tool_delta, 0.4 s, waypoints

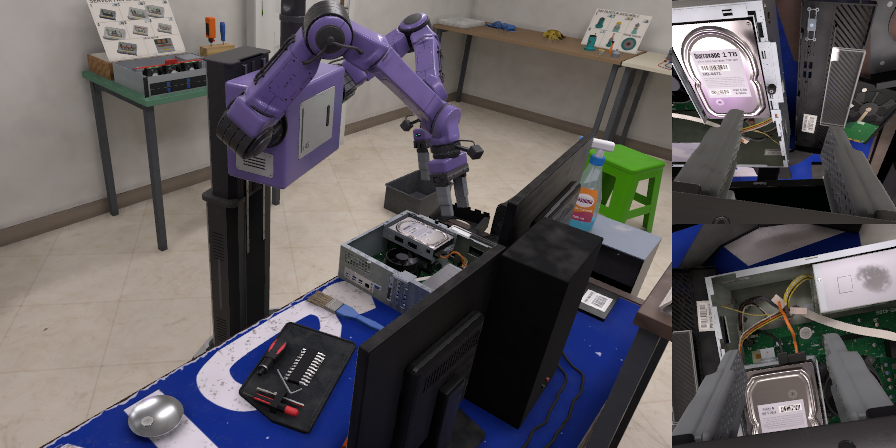R 323 571 1137, 27 93 -24, -67 0 -74, 60. L 304 563 1309, 18 94 -29, 85 0 53, 60. Base. Camera 1532, 3 49 87, 100 -7 0

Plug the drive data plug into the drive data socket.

R501501498500501500500 L500502499 B500500500
